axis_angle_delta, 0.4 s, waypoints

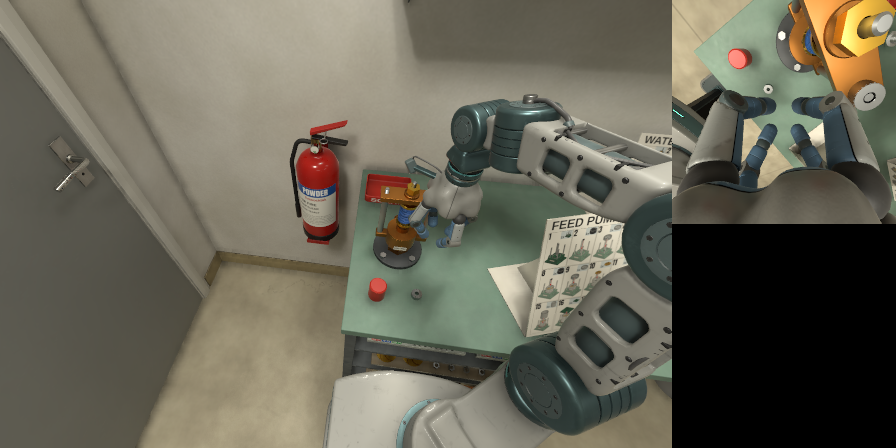R 449 6 1033, 0 0 -100, 24 -97 0, 36, tips 0 -28 157, 27 0 158, 0 27 157, -27 0 157. Base. Camera 16 173 1559, 62 8 -78, 13 -99 0

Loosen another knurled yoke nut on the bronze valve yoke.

position: 5.3 -0.3 5.5; rotation: 0.00 0.00 -1.00 50.2; gripper: 3.6; thumb: 0.0 0.0 0.0; index: 0.0 0.0 0.0; middle: 0.0 0.1 0.1; ring: 0.0 0.0 0.0
base: 0.0 0.0 0.0
